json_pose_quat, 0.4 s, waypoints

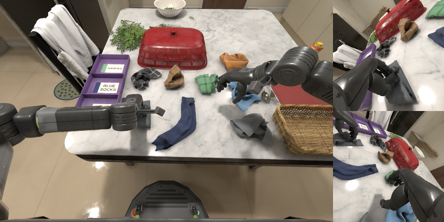R 464 -232 132, 0 0 -100, 82 57 0, 57, tips 15 11 124, 21 82 125, 4 83 125, -13 83 122, -27 85 109. L 451 114 32, 14 1 -99, -99 -9 -14, 27, tips 14 -26 124, 21 -68 125, 4 -68 125, -13 -68 122, -27 -70 109. Base. Head 0 52. Camera 107 -1 561, 55 0 -84, 0 -100 0
{"right": {"position": [0.464, -0.232, 0.132], "rotation": [0.001, 0.462, 0.887, 0.000], "gripper": 0.057, "thumb": [0.015, 0.011, 0.124], "index": [0.021, 0.082, 0.125], "middle": [0.004, 0.083, 0.125], "ring": [-0.013, 0.083, 0.122], "little": [-0.027, 0.085, 0.109]}, "left": {"position": [0.451, 0.114, 0.032], "rotation": [0.050, -0.735, 0.674, -0.046], "gripper": 0.027, "thumb": [0.014, -0.026, 0.124], "index": [0.021, -0.068, 0.125], "middle": [0.004, -0.068, 0.125], "ring": [-0.013, -0.068, 0.122], "little": [-0.027, -0.070, 0.109]}, "base": [0.000, 0.000, 0.000], "head": [0.001, 0.906]}

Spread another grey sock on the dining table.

{"right": {"position": [0.463, -0.232, 0.132], "gripper": 0.056, "ring": [-0.012, 0.083, 0.122], "little": [-0.028, 0.084, 0.109]}, "left": {"position": [0.449, 0.114, 0.030], "rotation": [0.051, -0.735, 0.674, -0.050], "gripper": 0.000, "thumb": [0.018, -0.054, 0.115], "index": [0.020, -0.053, 0.121], "middle": [0.004, -0.059, 0.123], "ring": [-0.013, -0.062, 0.122], "little": [-0.027, -0.064, 0.109]}, "head": [-0.001, 0.904]}
